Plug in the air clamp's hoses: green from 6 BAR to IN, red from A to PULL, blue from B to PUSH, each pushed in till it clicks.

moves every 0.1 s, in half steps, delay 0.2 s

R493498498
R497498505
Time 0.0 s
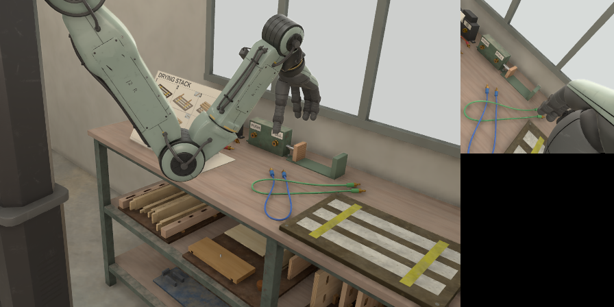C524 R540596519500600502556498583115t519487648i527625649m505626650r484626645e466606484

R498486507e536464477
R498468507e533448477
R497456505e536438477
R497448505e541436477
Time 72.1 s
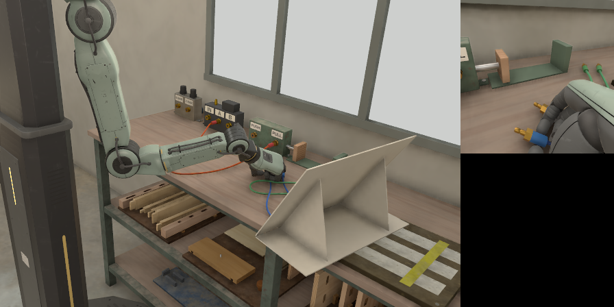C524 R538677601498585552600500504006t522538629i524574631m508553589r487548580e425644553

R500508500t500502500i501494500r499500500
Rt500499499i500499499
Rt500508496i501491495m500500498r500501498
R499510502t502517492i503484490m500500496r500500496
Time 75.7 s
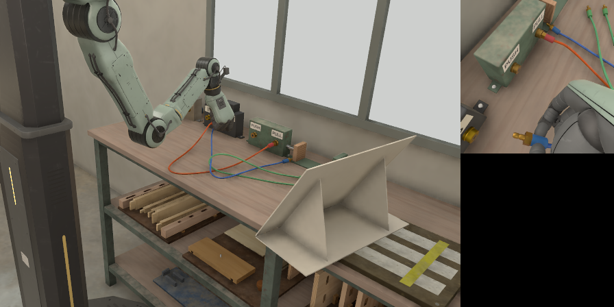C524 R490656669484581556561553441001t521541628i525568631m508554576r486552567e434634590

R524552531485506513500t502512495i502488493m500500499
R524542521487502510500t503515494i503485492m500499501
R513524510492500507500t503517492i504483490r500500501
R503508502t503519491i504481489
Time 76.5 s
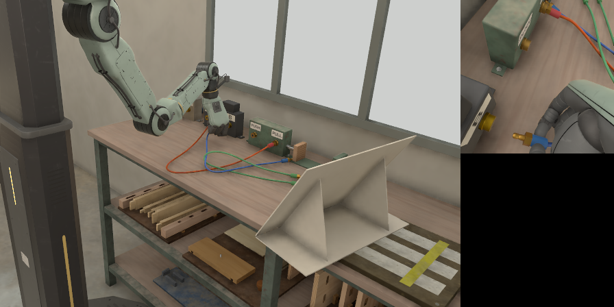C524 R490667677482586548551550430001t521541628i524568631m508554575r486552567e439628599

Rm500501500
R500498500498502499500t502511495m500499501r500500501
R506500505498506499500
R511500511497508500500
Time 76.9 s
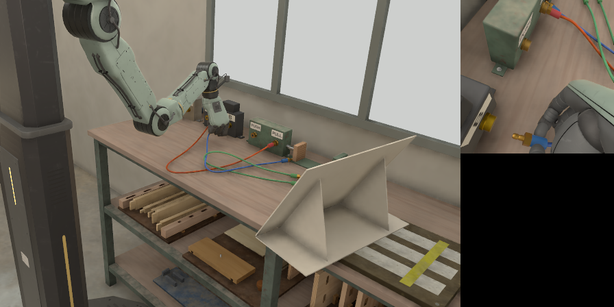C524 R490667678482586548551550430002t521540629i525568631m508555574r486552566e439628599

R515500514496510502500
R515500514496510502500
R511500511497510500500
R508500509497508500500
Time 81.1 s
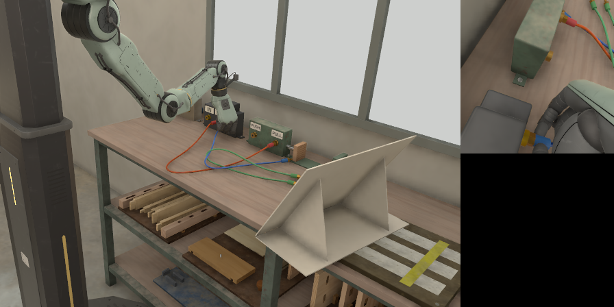C524 R499667686484586548548549428000t518543627i525568631m508554575r486552567e445620608

R499498502
R497498500
hold
hold
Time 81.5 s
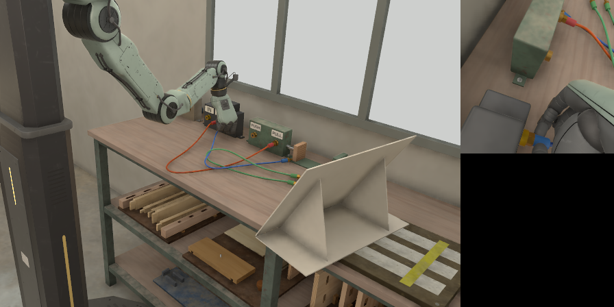C524 R499667686484586548549549428000t519543627i525568631m508554575r486552567e445621607

Rt506521489
R502496501t505514493i503485490m500499503r500498503
Rt504501499i500499496m500498508r500499506
Rt503492502i499510499m500500510r500497510
Rt503491502i499511499m500501509r500499507
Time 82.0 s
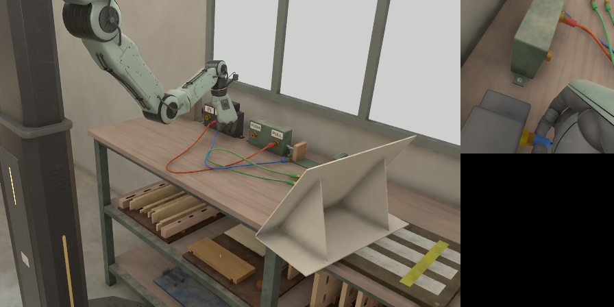C524 R499667686484586548549549428000t519542627i524569631m508553578r486551570e445621607

Rt502491502i499510500m500500503r500499508
Rt500496500i499504500m500500504r500499504
R498498499t500499500
R497494498i500499500
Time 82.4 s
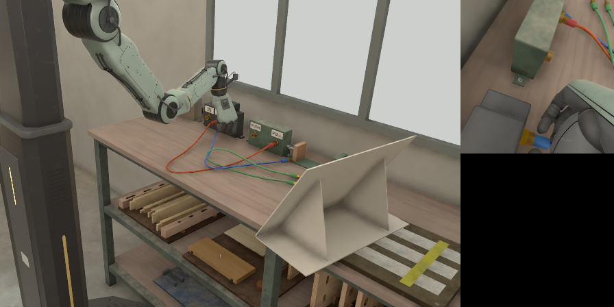C524 R499667686484586548549549428014t523533629i523580630m508553586r486549579e445621607

R496488495t500501500
R495476494
R493468492
R492464494
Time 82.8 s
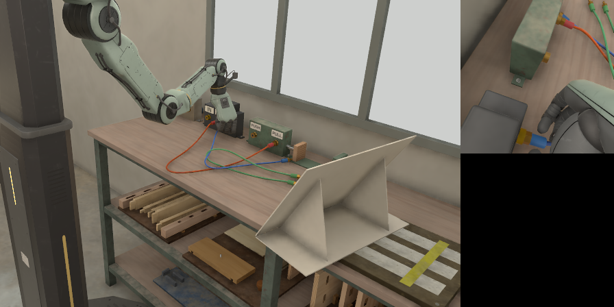C524 R498664685484586548549549428014t522533629i523580630m508553589r486548580e445621607

R492468494
R495480496
hold
hold
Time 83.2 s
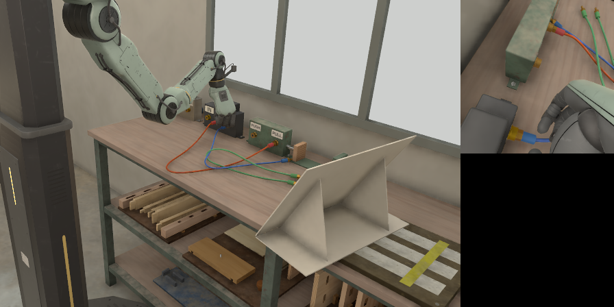C524 R497657684484586548549549428013t522533629i523580630m508553589r486548580e444621607

hold
R517500478499508494500
R534498456500516487500
R545498438499520484500
R553500430498524483500
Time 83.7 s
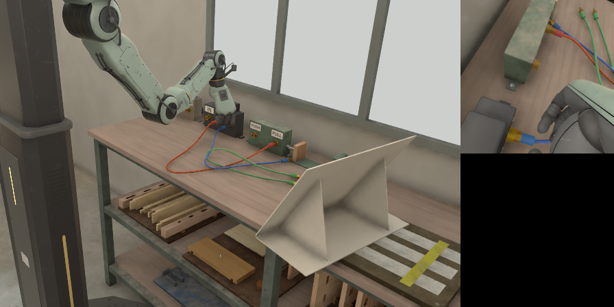C524 R498657682487587548548548427013t522533629i523579630m508553589r486548580e444622606

R556500427495526484500
R556500427493526482500
R557500425491528483500
R557500425489528484500
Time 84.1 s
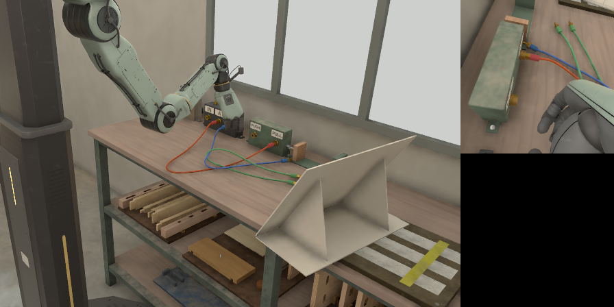C524 R510657667505588547540542418013t522534629i523579630m508553589r486548580e444626599

R557500425488528486500
R557500425488528486500
R557498428487528487500
R559498427486530489500
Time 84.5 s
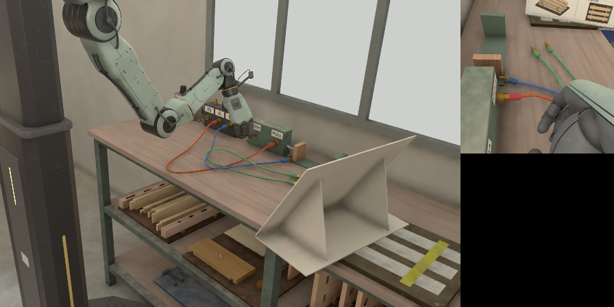C524 R525657648527589536524530408013t522534629i523579630m508553589r486548580e447628593

R559498427486530489500
R557500425486528489500
R559498427486528492500
R557498428486530492500
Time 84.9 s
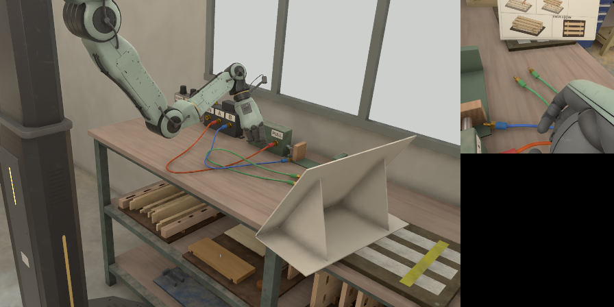C524 R537656633539589522508521402013t522534629i523579630m508553589r486548580e451627592

R557498428483530492500
R557498428483528492500
R551498433485524493500
R545500441488522493500
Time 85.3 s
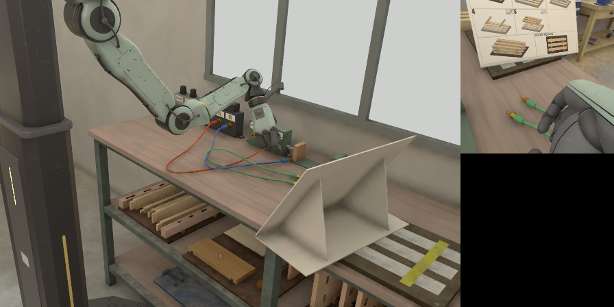C524 R552656614548588500484508402013t522534629i523579630m508553589r486548580e462621592

R535500454489518494500
R526498467492512497500
R513498483496506499500
hold
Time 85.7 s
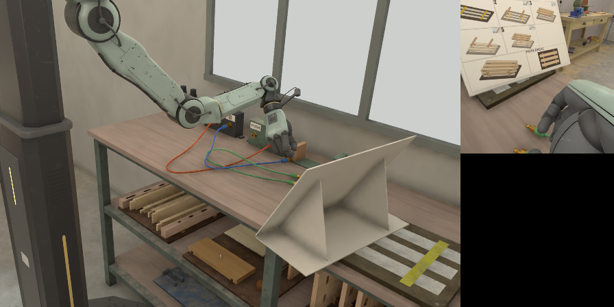C524 R562656601550585485470501405013t522534629i523579630m508553589r486548580e469616592

hold
hold
hold
R500502500
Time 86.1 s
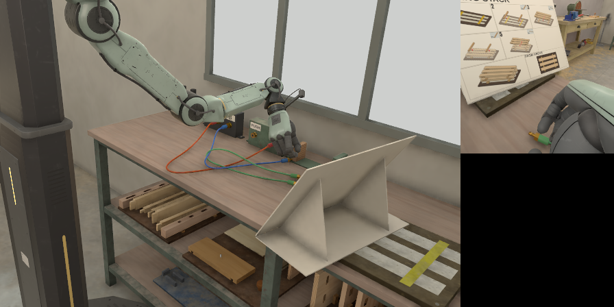C524 R563656600550585483468499405013t522534629i523579630m508553589r486548580e470615592

R500512500e500512500
R499526502e500528500
R499540502e500540500
R500548500e498544499
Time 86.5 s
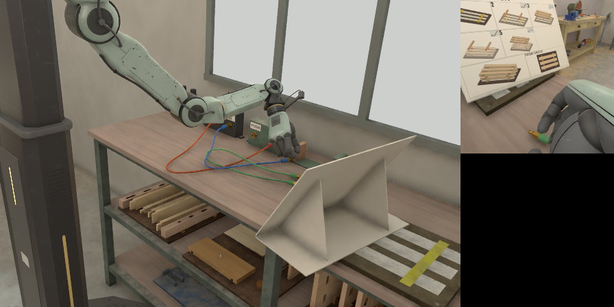C524 R563659600550585483468500405013t522534629i523579630m508553589r486548580e469618592

R500548500e498544499
R500538500e500542500
R500522500e500532500
hold
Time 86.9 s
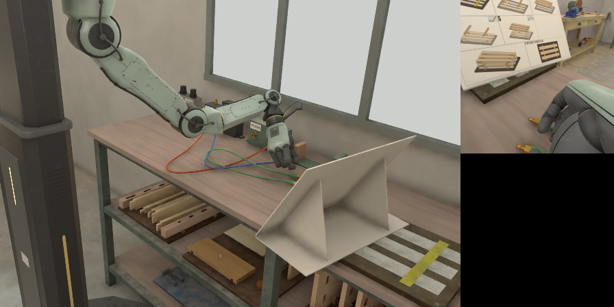C524 R563669600550585483468499405013t522534629i523579630m508553589r486548580e469628592

hold
hold
hold
R500512497494500501500
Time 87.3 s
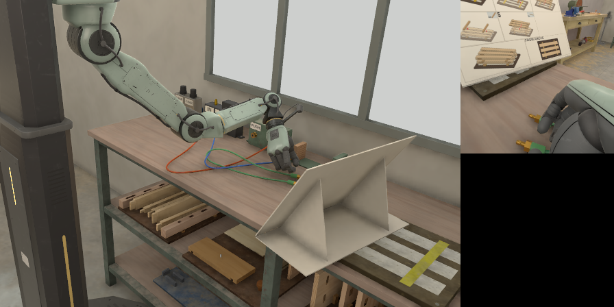C524 R563670600550585483468500405013t522534629i523579630m508553589r486548580e469629592

R499524494489502501500
R498530496488502503500
R498526499490500503500
R502520504504500498500
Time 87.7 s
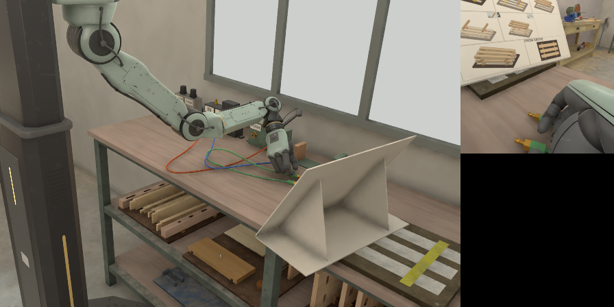C524 R562673599549584478467494406013t522534629i523579630m508553589r486548580e470628593

R502516507516500495500
R502510504515500497500
hold
hold
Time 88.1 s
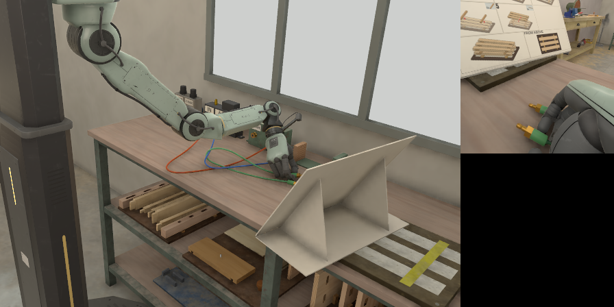C524 R563677600550585482467500406013t523534629i523579630m508553589r486548580e470629592

Ri500499500r501500500
R500506500t500503500i501496500
Rt500504500i501495500
hold
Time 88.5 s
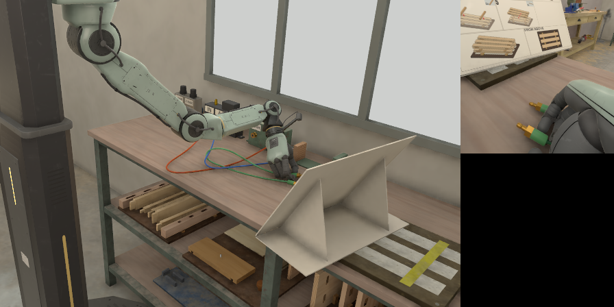C524 R563677600550585483467500405012t523534629i523578630m508553589r487548580e470629592

R499506502i500495500
R499508502t499502500i500496500
Ri500495500
R500510500t499502500i500495500
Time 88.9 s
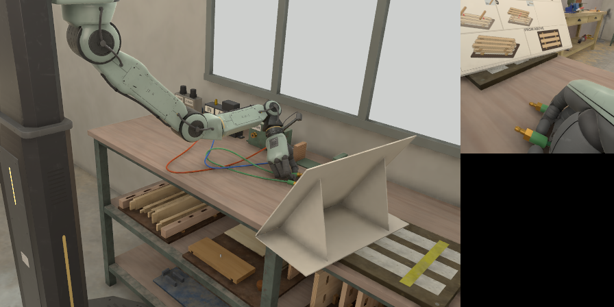C524 R563677600550585483467500405005t523538628i524573630m508553589r487548580e470629592

Rt499503500
R499512502t500503499i501497499
Rt501512495i503489494m500499497r500500497
Rt502520490i504481489m500500496
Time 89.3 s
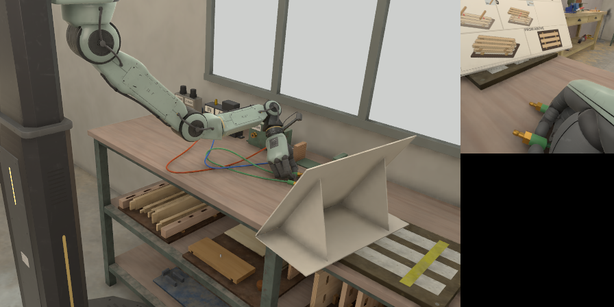C524 R563677600550585483467500405003t523539629i524570631m508553589r487548580e470629592

Rt502522489i504479487r500500496
Rm500500496r500500496
R502506501t502521489m500500496
R500480500499498494500r500500497
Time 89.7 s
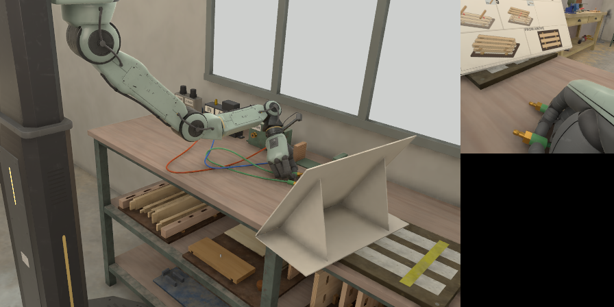C524 R563678600550585483467500405000t523541628i525568630m508553585r487549576e470629592

R499450502498496493500m500500496r500500497
R490426507500492493500t502518491i503483490m500500496r500501497
R477418513503488492500i504482490r500501497
R460440522506484492500t503520489i504480488m500500497r500501497
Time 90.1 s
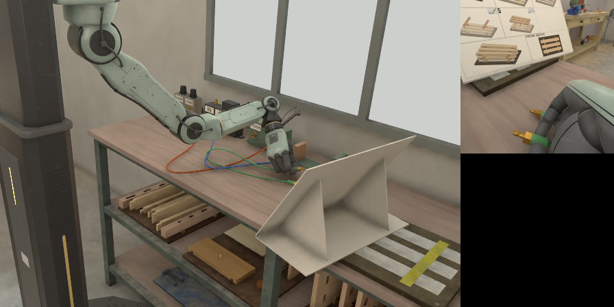C524 R562668601553583485471501404000t522541628i525568630m508553580r487549572e467632591

R445466536510478493500t504521489i503479487m500501497r500501497
R435486546514474495500r500501497
R426496551516474495500r500501498
R420500555518472496500
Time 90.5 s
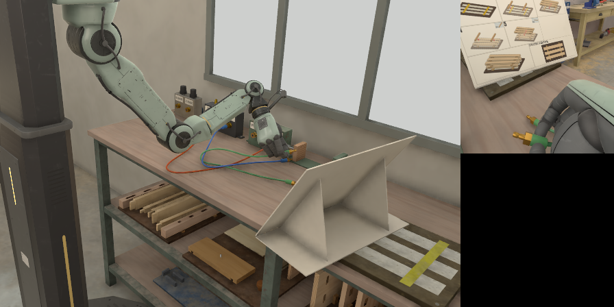C524 R553659607558581498484509402000t521541628i525568630m508553576r487550569e459638589

R422502556518472499500
R423504557519472502500
R422504559519474505500
R424502560519474505500
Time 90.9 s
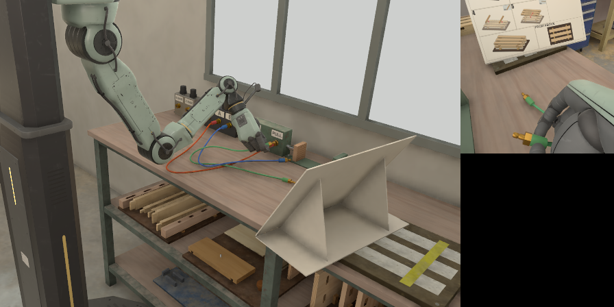C524 R536659620558579521505522403000t521541628i525568630m508554576r487551568e444647585

R425502561518474506500
R427502563518474509500
R429502564520474510500
R429502564519474512500
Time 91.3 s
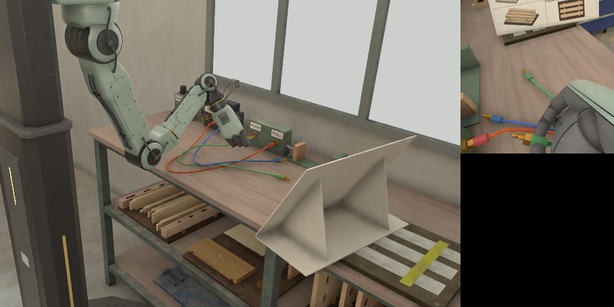C524 R516659637547576545525538411000t521541628i525568630m508554576r487551568e433652581

R430502565517474513500
R432502566517474513500
R433502567516474515500
R435502569514474518500
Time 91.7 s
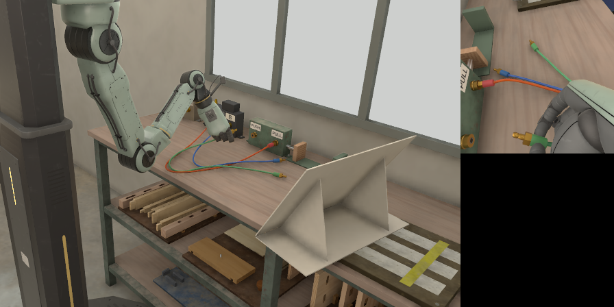C524 R500659652530572563537552423000t521541628i525568630m508554576r487551568e429653580

R435502571514474518500
R437502573511474519500
R437502573510474520500
R437502575509474522500
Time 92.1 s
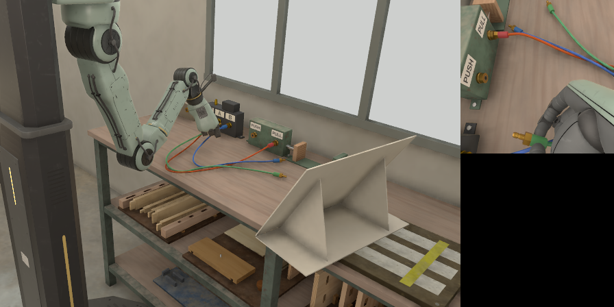C524 R486659665512568572543562435000t521541628i525568630m508554576r487551568e428653582

R439502577506474522500
R442502576503474522500
R442504579502474524500
R460514575499478522500
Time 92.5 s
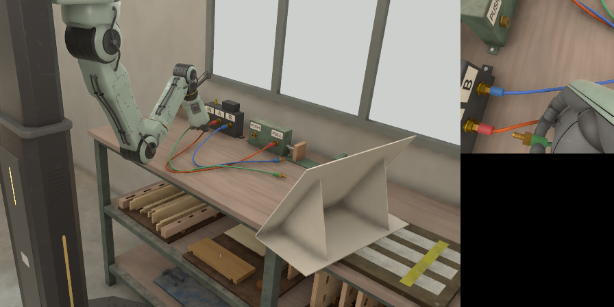C524 R471660682487564576544572446000t521541628i525568630m508554576r487551568e429650589

R489530567493484515500
R508538552491492511500
R519536535492496507500
R518526519
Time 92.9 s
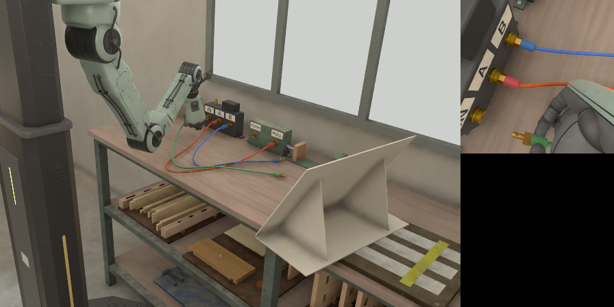C524 R464665699467563570541576450000t521541628i525568630m508554576r487551568e433643601

R511510509497502500500
Ri504481488r500501499
Rt503516492i503484491m500501499
Rt502512495i502488494m500501498r500501498
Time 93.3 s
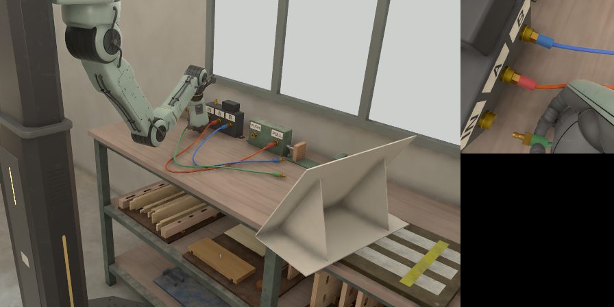C524 R466669701466565568540576448000t521541628i525568630m508554576r487551568e435641604

R502498501496500495500t502510496i502490495m500501499
R503496502487502487500r499500500
R505496504480504480500t502511495i502489494m500499501r500500501
R506496505477504477500t502512495i502488494
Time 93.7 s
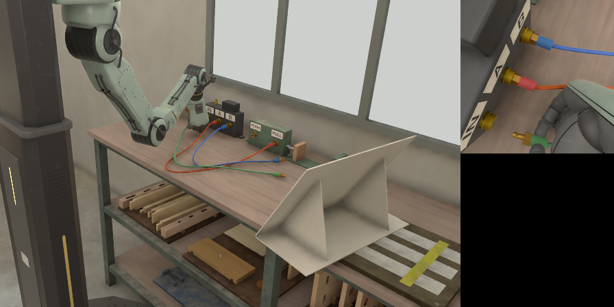C524 R467668701469569565543571445001t521541629i525568631m508555574r486552566e435639606

R504496505475504476500
R505494506477504475500t503515493i503486492m500500501
R505494506477504475500t503517492i503484491
R504496505475504476500t504519490i504482489
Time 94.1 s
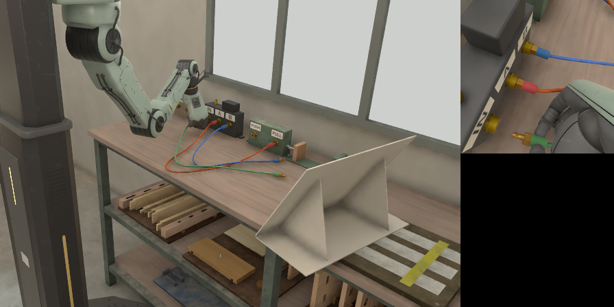C524 R469668702485584553553552433001t521541629i525568631m508554575r486552567e431635614

R504498505475504476500t504521489i503480487
R505498506475506476500i502481488
R505496506478506476500i504480488
R504496505478504476500t504519490i504482489
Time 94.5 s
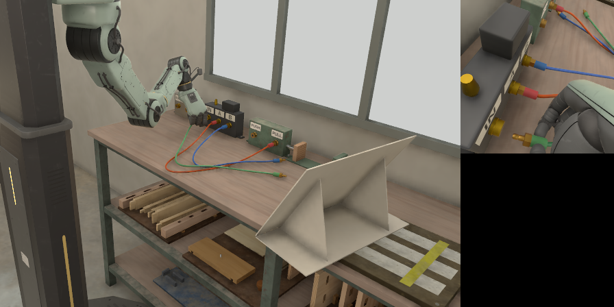C524 R470668702500592538557531424001t520541629i524567631m508554576r486552567e429630620

R504498505479502479500t504518491i503483490
R504498505483502482500t504519490i503482489
R503498502490502487500t504515493i503485492m500500499
R500500500495502494500t504511495i501489494r500500499
